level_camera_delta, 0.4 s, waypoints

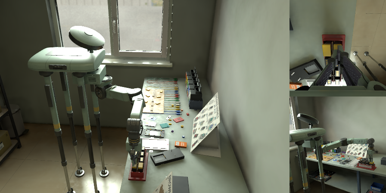R -57 932 1017, -1 100 0, -100 -1 8, 0. Base. Camera 1809, 0 46 89, 100 0 0

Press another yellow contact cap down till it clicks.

R500523500500500500500 B500500500
